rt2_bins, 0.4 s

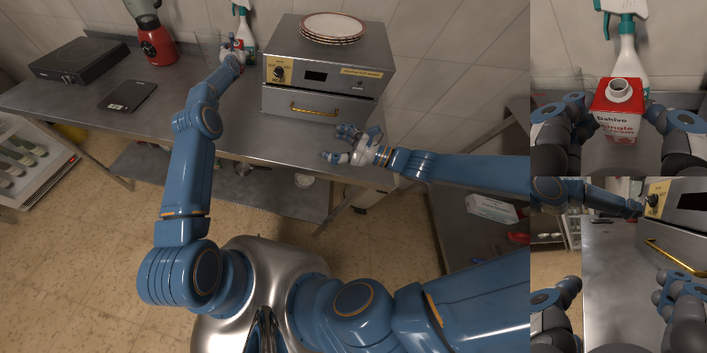R 457 -98 88, 33 92 -21, 94 -34 0, 85, tips 0 -55 116, 15 53 117, -15 53 117. L 862 355 124, 98 20 -8, 20 -98 -3, 47, tips 0 36 116, 16 -35 117, -15 -32 117. Camera 47 17 495, 51 13 -85, 25 -97 0

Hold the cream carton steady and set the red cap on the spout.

0 128 128 128 128 128 128 64 128 128 128 128 128 128 128 128 128 126 128 128 127 130 128 183 128 128 128 128 128 128 128 128 128
